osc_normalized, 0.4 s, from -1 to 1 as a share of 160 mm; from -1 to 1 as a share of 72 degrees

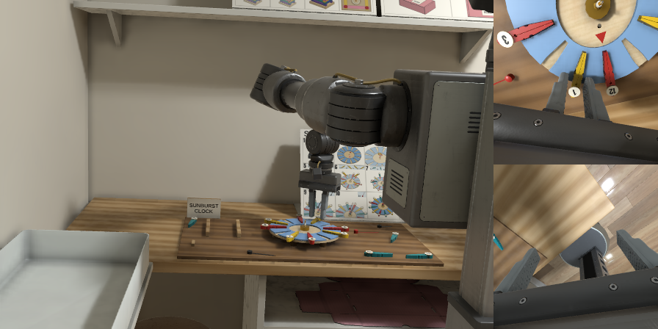R 403 -283 258, 0 0 -100, -50 -87 0, 110. L 589 214 58, 0 0 -100, 50 86 0, 22. Camera -963 526 488, 98 -6 -19, -6 -100 5

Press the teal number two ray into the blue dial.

[0.000, 0.000, 0.000, 0.000, 0.000, 0.000, -1.00, -0.181, -0.550, 0.056, 0.000, -0.001, 0.016, 0.59]
